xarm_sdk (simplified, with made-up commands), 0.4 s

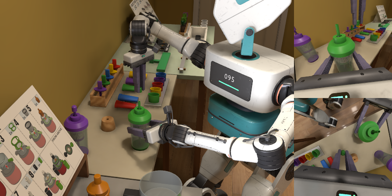R 351 -297 952, 0 -1 -100, 98 17 -1, 18. L 433 -187 853, 3 -94 -34, -100 -3 0, 78. Base. Camera 1133 820 1663, -52 -70 -49, -80 60 -1
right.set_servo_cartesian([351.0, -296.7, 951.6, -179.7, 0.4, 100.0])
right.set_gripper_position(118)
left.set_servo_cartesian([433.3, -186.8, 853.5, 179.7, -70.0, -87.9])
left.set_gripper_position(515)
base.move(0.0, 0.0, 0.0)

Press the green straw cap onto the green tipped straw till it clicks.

right.set_servo_cartesian([395.9, -234.2, 1002.1, -180.0, 0.2, 100.0])
right.set_gripper_position(0)
left.set_servo_cartesian([433.2, -186.6, 853.6, 179.4, -69.9, -87.5])
left.set_gripper_position(475)
base.move(-0.2, 0.0, 0.0)
